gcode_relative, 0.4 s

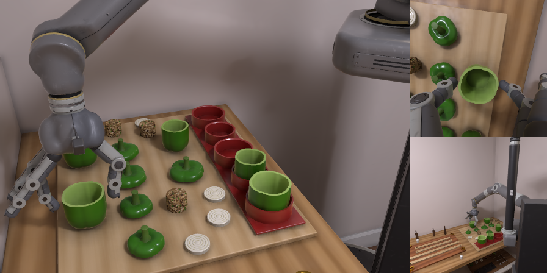R 543 542 75, -8 11 -99, 71 71 2, 91, tips 0 -58 176, 30 124 157, 0 56 178, -30 125 157. Base. Camera 62 1021 569, 36 -79 -50, -91 -41 -1

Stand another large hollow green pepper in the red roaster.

G91 G1 X0.0 Y0.2 Z-0.5 A0.0 B0.0 C0.0 S71.7
M100 (thumb) 0.0 12.9 -3.9
M100 (middle) 0.0 -12.6 -3.7
